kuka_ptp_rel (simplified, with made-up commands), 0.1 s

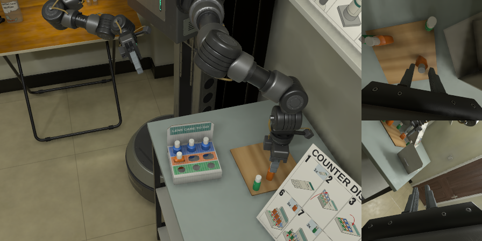R joints 62 8 -106 132 16 -54 -19, 306 181 1042, 27 93 -26, 35 16 92, 17. L joints 110 48 101 96 62 11 82, 156 734 941, 0 0 -100, 68 73 0, 36. Torso joints 769. Base. Camera 898 1197 1964, -43 -55 -71, -80 60 2

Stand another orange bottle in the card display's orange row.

R: PTP_REL {A1 0.04, A2 0.00, A3 0.00, A4 -0.02, A5 -0.03, A6 0.02, A7 0.07}
L: GRIP(12.6)
